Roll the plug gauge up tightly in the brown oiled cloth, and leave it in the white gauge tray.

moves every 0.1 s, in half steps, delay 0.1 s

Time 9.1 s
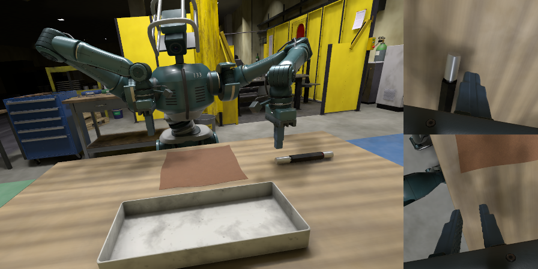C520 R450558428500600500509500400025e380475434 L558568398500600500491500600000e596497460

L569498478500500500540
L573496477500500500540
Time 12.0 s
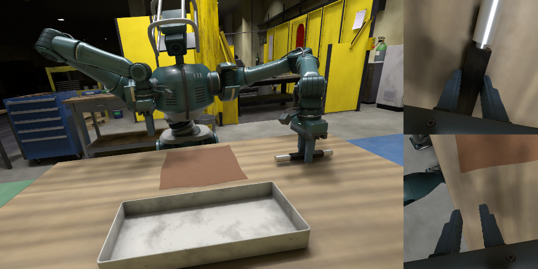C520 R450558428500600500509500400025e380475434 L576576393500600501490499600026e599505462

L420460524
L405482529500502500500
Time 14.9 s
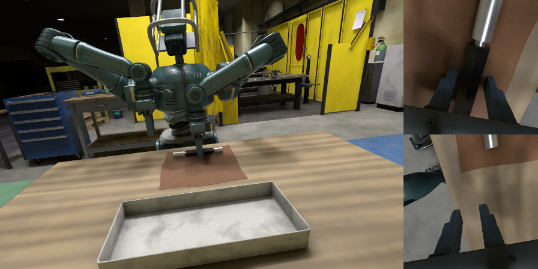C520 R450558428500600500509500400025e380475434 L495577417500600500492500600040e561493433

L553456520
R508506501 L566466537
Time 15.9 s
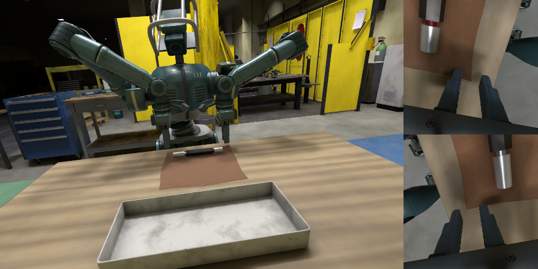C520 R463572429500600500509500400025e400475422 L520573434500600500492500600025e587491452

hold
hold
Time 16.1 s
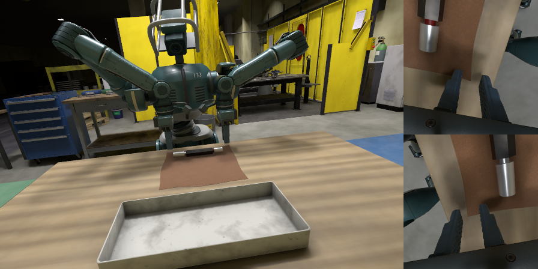C520 R465574430500600500508500400025e404475421 L520573434500600500492500600025e587491452

hold
L500502500
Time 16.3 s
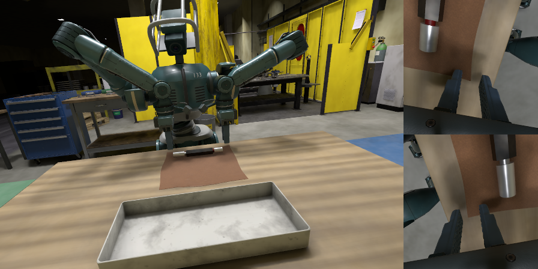C520 R465574430500600500508500400025e404475421 L520573434500600500492500600025e587491452

R498502500
R496512499 L501510496
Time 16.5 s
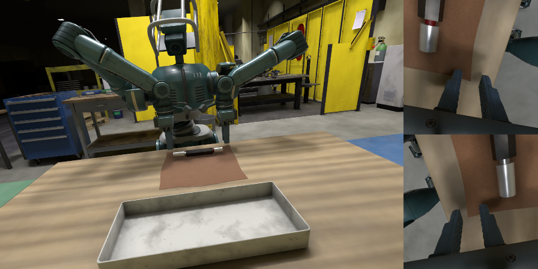C520 R465574430500600500509500400025e404475421 L520574434500600500492500600025e587492452

R494522501 L501520492
R494526501e513504494 L501524492
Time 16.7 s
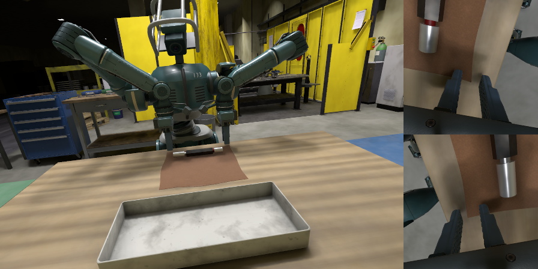C520 R464576430500600500508500400025e404476420 L520576434500600500492500600025e587493451

R498524502 L501522496
R500518500 L500518500
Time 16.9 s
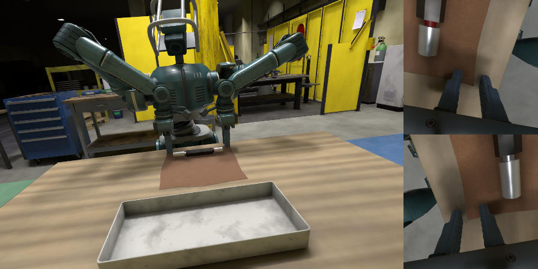C520 R464579430500600500509500400025e406476419 L520578433500600500492500600025e587494450

R500512500 L500512500
hold
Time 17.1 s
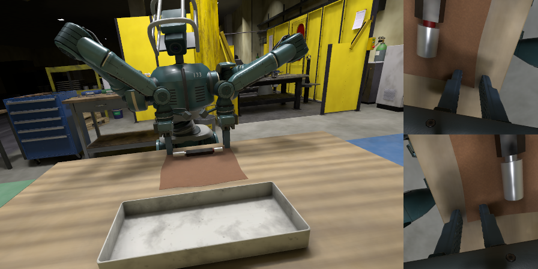C520 R464579430500600500508500400025e406476419 L520578433500600499492501600025e586494450

hold
R500510500502500500475 L500512500502500500475
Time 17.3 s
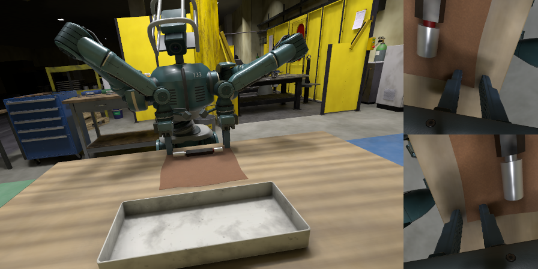C520 R464579430500600499508499400025e407476419 L520578433500600499492501600025e586494450

hold
hold
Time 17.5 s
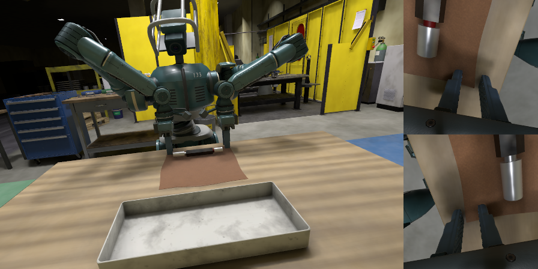C520 R464579429500600499508499400013e407476419 L520578432500600498492502600016e586494450

hold
hold
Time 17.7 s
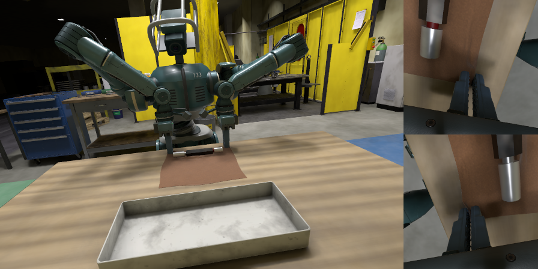C520 R464579429500600499508499400002e407476419 L520578432500600498492502600002e586494450

hold
hold
hold
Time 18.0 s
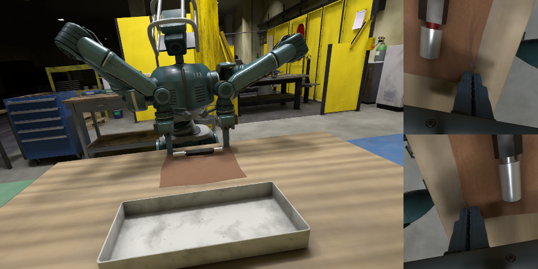C520 R464579429500600499508499400002e407476419 L520578432500600498492502600002e586494450

R498496502 L501496504
R496480497504500501500 L502480500506500501500
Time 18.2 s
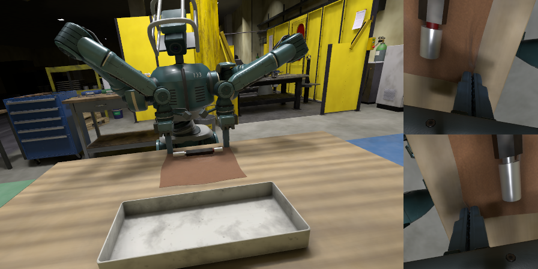C520 R464579430500600500509500400002e406476419 L520578433500600499492501600002e586494450

R498464487510500502500 L502464488510500500500
R501456482518500501500 L504456478518500499500e495486503
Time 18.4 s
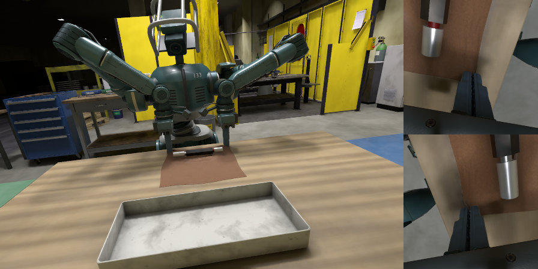C520 R464576429500600501509501400002e405476420 L520576432499600501492499600002e587494451

R501460472524500502500 L504460470524500500500e489490494
R500470465526500503500 L503468464524500500500
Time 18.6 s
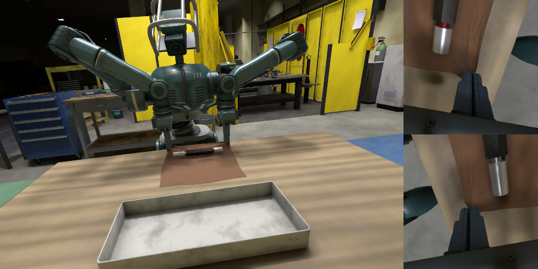C520 R464572427500600509508509401002e401478420 L520571430499600509492491599002e587492451

R503482464526500503500 L503482462524500500500
R503494464524500502500 L503492462524500502500
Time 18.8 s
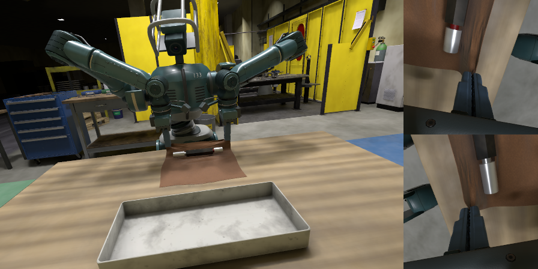C520 R464569423499598518508518402002e398480419 L521568426499598518492482598002e585492450

R502504468522500502500 L502504466524500502500
R501508472522500502500 L504510470522500500500
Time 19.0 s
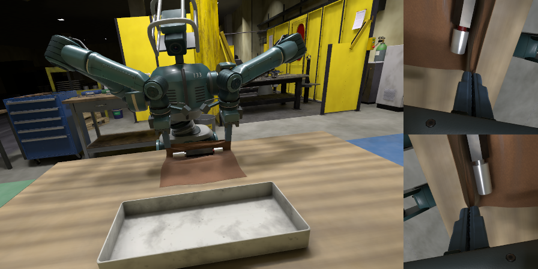C520 R465568419498596526508526404002e398484417 L521567422497596527492473596001e583494447

R501510474524500502500 L503512474522500500500
R502510476524500502500 L502510476522500502500
